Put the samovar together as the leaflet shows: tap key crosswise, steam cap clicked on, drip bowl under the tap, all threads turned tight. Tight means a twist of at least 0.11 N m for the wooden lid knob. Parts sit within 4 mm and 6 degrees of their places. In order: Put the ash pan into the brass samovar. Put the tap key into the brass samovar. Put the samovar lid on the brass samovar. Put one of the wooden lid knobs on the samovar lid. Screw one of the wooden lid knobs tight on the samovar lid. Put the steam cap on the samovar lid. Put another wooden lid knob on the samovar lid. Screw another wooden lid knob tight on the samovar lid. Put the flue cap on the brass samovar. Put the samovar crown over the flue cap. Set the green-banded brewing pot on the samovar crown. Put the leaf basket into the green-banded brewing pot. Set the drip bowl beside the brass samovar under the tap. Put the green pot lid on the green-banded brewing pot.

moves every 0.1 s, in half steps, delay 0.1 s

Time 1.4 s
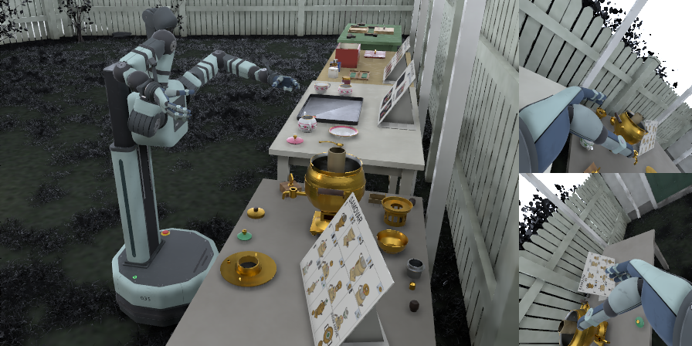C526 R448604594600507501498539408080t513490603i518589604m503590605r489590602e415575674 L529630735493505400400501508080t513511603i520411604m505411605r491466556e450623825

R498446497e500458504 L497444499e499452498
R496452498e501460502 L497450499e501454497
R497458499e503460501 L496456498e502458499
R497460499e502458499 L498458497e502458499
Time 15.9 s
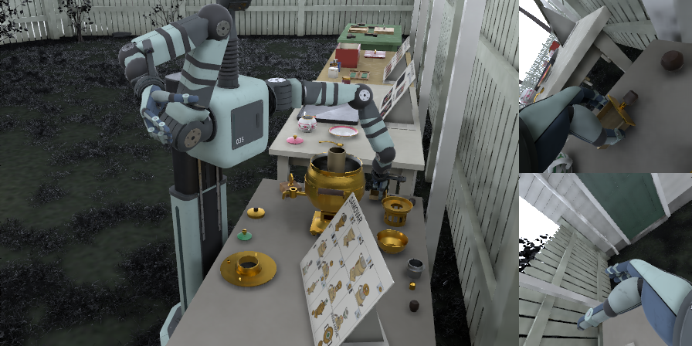C526 R464571463588507453454539420080t513490603i518589604m503590605r489590602e474541550 L624722660500600499476499403044t513490604i519433605m505433605r492466551e589616643

hold
L497494499r500499498
hold
hold
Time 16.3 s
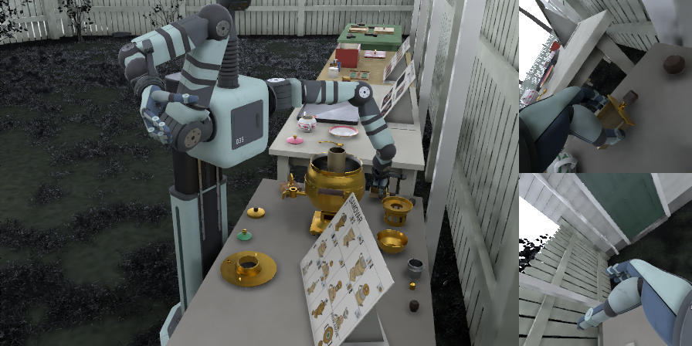C526 R464571463588507453454539420080t513490603i518589604m503590605r489590602e474541550 L624720660500600500476500403044t513489604i519433605m505433605r492465548e589614644

L497480499
L497462499r500499499
L499444498
L497432499
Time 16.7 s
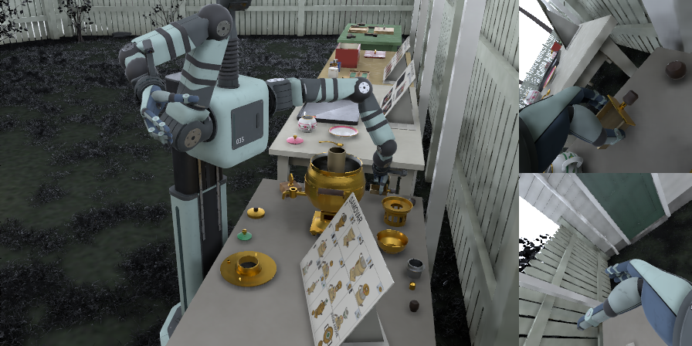C526 R465571463588507453454539420080t513490603i518589604m503590605r489590602e474541550 L624715660500600500476500403044t513489604i519433605m505433605r492464547e588611646

L497426499e485454537
L498424501e484460538
L499426498
L499428498e486458518
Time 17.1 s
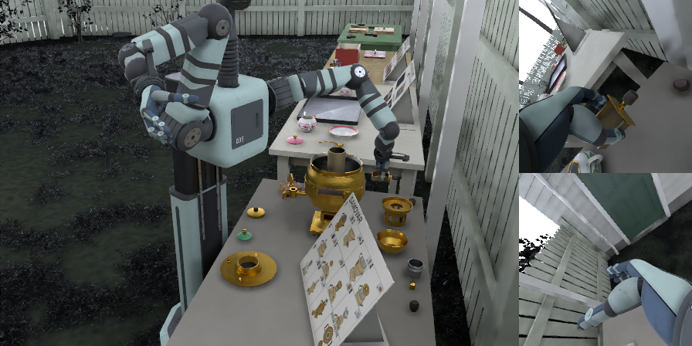C526 R464571463588507453454539420080t513490603i518589604m503590605r489590602e474541549 L624699660500600499476499403044t513489604i519433605m505433605r492464547e585601654

L497440499e489456505
L497454499e492462495
L497474499e497478495
hold
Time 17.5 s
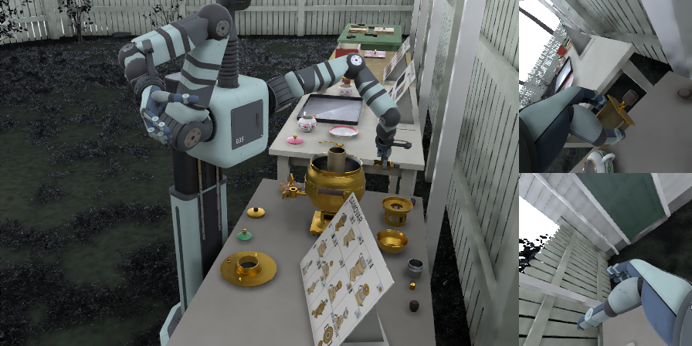C526 R464571463588507453454539420080t513490603i518589604m503590605r489590602e474541549 L624688660500600499476500403044t513489604i519433605m505433605r492464547e583592656

hold
hold
L497496499
B498498505
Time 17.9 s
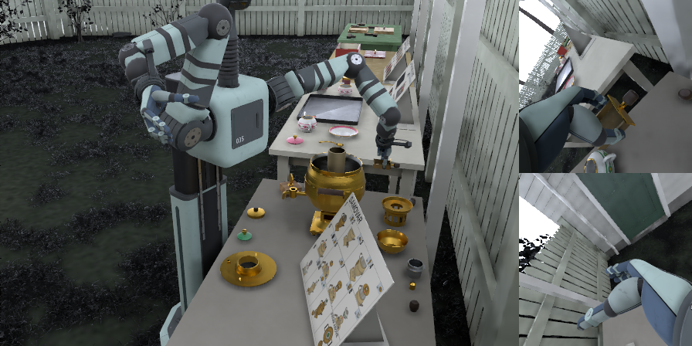C526 R465571463588507453454539420080t513490603i518589604m503590605r489590602e474540549 L624688660500600500476500403044t513489604i519433605m505433605r492464547e583592656

B494493515
B490488526
B486484536
B482480546
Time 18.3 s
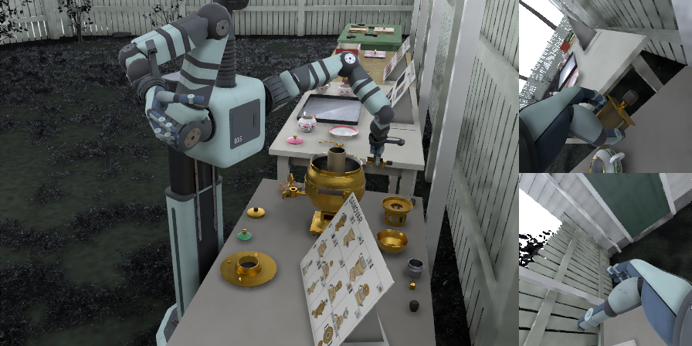C526 R468571462591507458459539418080t513490603i518589604m503590605r489590602e472540549 L616688667500600500481500402044t513489604i519433605m505433605r492464547e577591660

B479476555
B476472562
B474469568
B472467573
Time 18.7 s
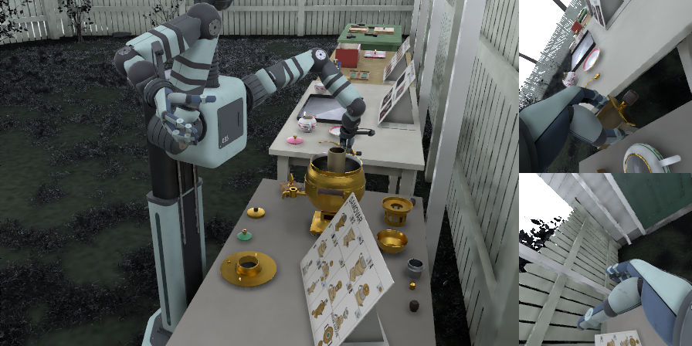C526 R477571461596507474474539412080t513490603i518589604m503590605r489590602e467540547 L588688689500600500498500400044t513489604i519433605m505433605r492464547e552591674

B471465577
B471463579
B471463580
B471464579
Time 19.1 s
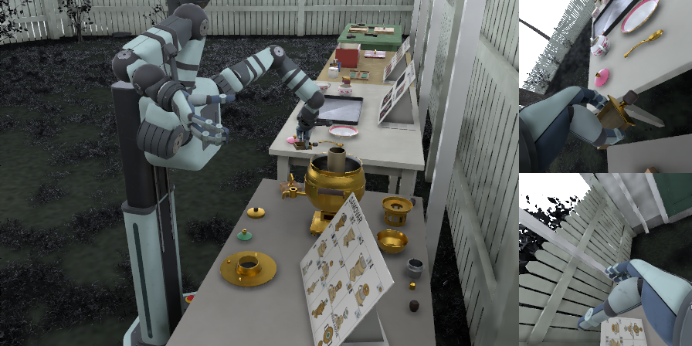C526 R489571462600507497495539408080t513490603i518589604m503590605r489590602e460540544 L544688709500600500522500402044t513489604i519433605m505433605r492464547e515591686

B471465576
B473467572
B475470568
B477473561
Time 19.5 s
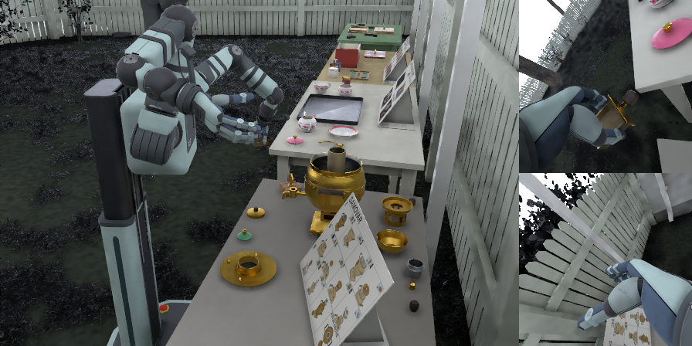C526 R502571466597507522518539410080t513490603i518589604m503590605r489590602e453540538 L494687719501600500545500411044t513489604i519433605m505433605r492464547e466591689

B480476553
B483480544
B486485534
B490490524
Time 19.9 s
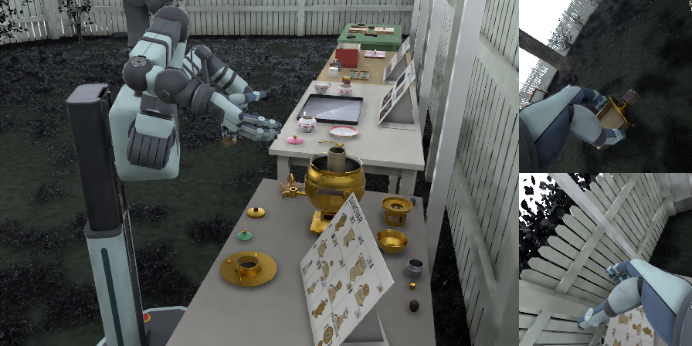C526 R509571469594507534529539413080t513490603i518589604m503590605r489590602e451541535 L468687720500600500556500417044t513489604i519433605m505433605r492464547e446592687

B495494513
hold
hold
hold
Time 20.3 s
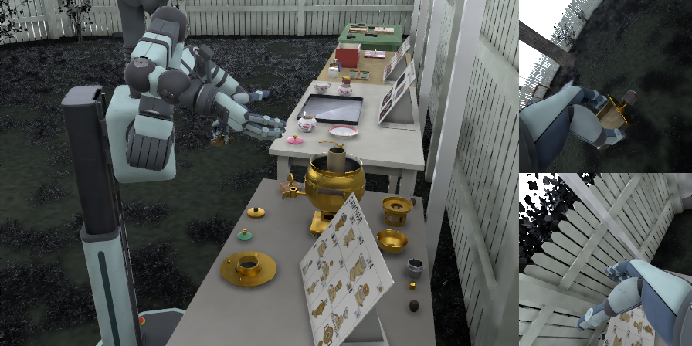C526 R510571470592507538532539414080t513490603i518589604m503590605r489590602e450541533 L461687719500600500559500419044t513489604i519433605m505433605r492464547e438592685

hold
hold
hold
hold
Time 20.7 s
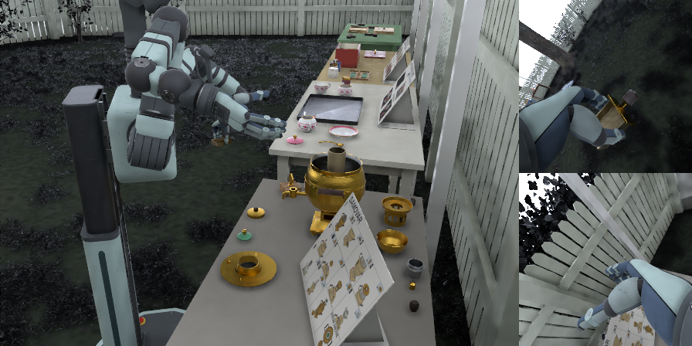C526 R510571470592507537532539414080t513490603i518589604m503590605r489590602e450540533 L461688719500600500559500419044t513489604i519433605m505433605r492464547e438591685

hold
L505492490500508500500e504488495
L508486479500518500500e504474491
L512478469500526500500t501464489e497472492
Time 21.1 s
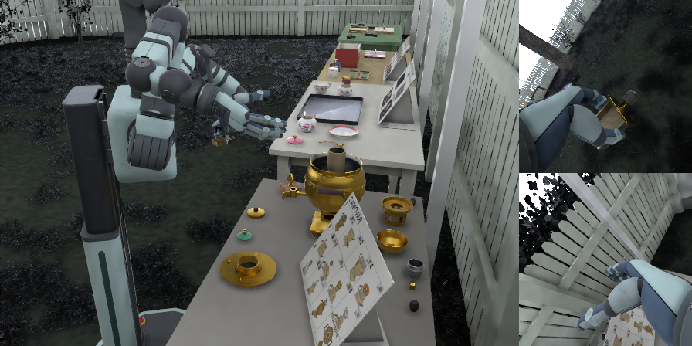C526 R510571471592507537532539414080t513490603i518589604m503590605r489590602e450540533 L462687718500600500555500417044t513489604i519433605m505433605r492464547e438591685

L516474462500532500500e490472495
L518472461499534498500
L518474461499536498500
L520476460500536500500
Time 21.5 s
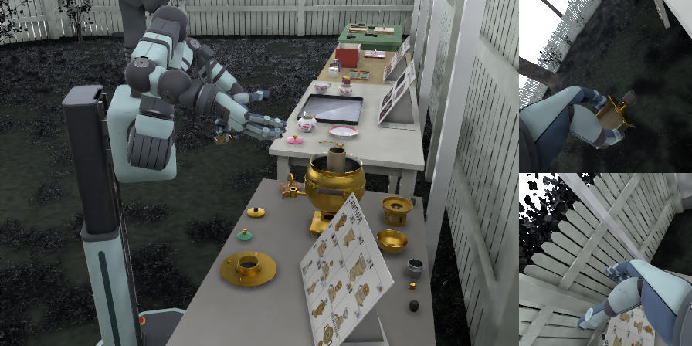C526 R510571470592507537532539414080t513490603i518589604m503590605r489590602e450540533 L466682710501600500534499406044t511489604i519433605m505433605r492464547e436584683

L521476459500534500500
L520478460500534500500
L522480456501536497500
L529482440499536498500
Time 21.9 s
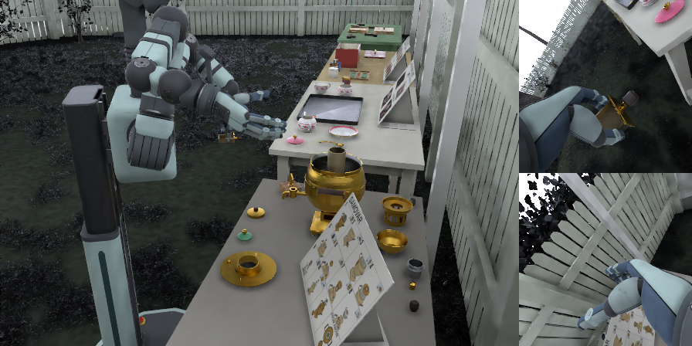C526 R510571470592507537532539414080t513490603i518589604m503590605r489590602e450540533 L470677702500600500508500400044t511489604i519433605m505433605r492464547e434580682

L536484426500534500500
L543490417500534500500
L545496413500536500500t504464489e554490473
R498500497 L546498410499536498500e556492470
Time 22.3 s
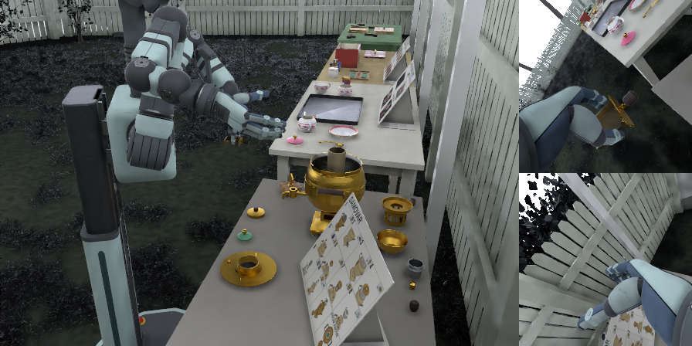C526 R510571470592507537532539414080t513490603i518589604m503590605r489590602e450540533 L479675686501600500482500402044t511489604i519433605m505433605r492464547e439575678

L544498412499534498500e559490463
L542498413500534500500e561492458
L542498413500536500500
L545498413499536498500
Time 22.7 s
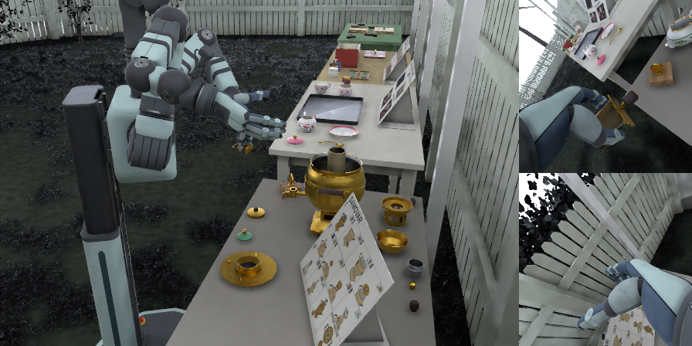C526 R510571470592507537532539414080t513490603i518589604m503590605r489590602e450540533 L488675667501600500456500410044t512489604i519433605m505433605r492464547e452573670

L547498412499534498500
L545498413500534500500
L544498412500536500500
L544498412499536498500
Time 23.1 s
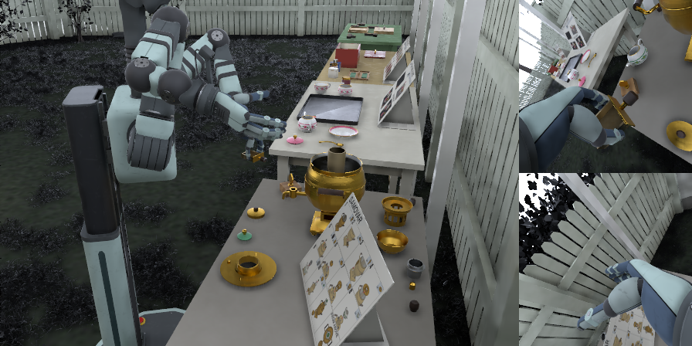C526 R510571470592507537532539414080t513490603i518589604m503590605r489590602e450541533 L498675648501600500434500425044t512489604i519433605m505433605r492464547e464572658

L543498414499536498500e532506461
L543498414499536498500e528508466
L543498414499534498500e526508463
L543500414500534500500
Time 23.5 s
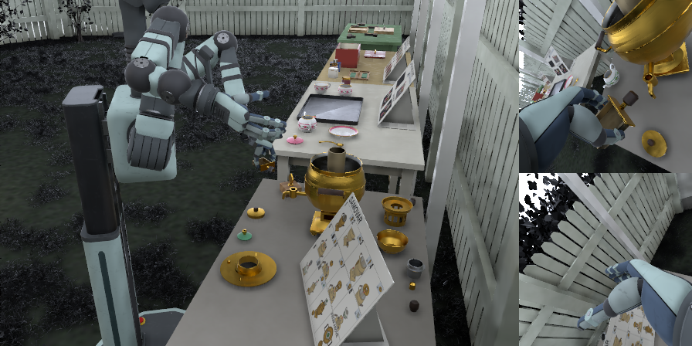C526 R510571470592507537532539414080t513490603i518589604m503590605r489590602e450540533 L509675626501600499415501447044t512489604i519433605m505433605r492464547e473573646

L544500416500536500500
L542508420499536498500
L537520427499534498500
L531540436498534501500t505464489i499519497
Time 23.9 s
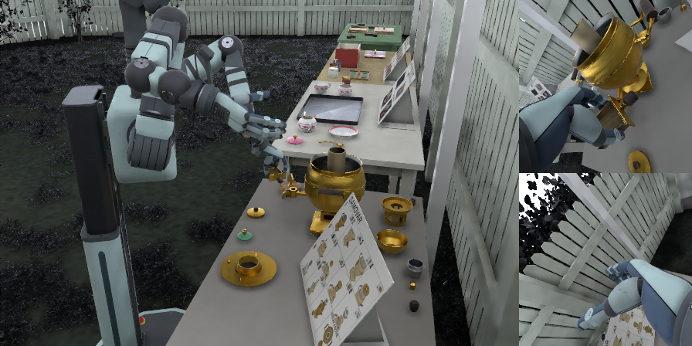C526 R510571470592507537532539414080t513490603i518589604m503590605r489590602e450540533 L517677610501600499405501469044t512489604i519433605m505433605r492464547e476575640

L526558444498534501500
L522576456499534498500
L516586469499532498500
L510592475499530498500
